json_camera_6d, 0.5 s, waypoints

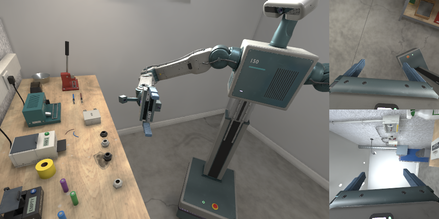R -39 19 488, 21 38 -90, -19 92 34, 110. L 746 217 536, -26 91 33, -67 -42 62, 110. Camera 644, 12 -84 -53
{"right": {"position": [-0.039, 0.019, 0.488], "rotation": [-0.958, -0.105, -0.266, -0.195, 0.920, 0.341], "gripper": 0.110}, "left": {"position": [0.746, 0.217, 0.536], "rotation": [-0.698, 0.053, -0.714, -0.666, -0.416, 0.619], "gripper": 0.110}}

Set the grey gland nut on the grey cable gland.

{"right": {"position": [-0.119, 0.139, 0.601], "rotation": [-0.922, 0.005, 0.387, 0.241, 0.789, 0.565], "gripper": 0.110}, "left": {"position": [0.746, 0.216, 0.536], "rotation": [-0.698, 0.053, -0.714, -0.665, -0.416, 0.620], "gripper": 0.110}}
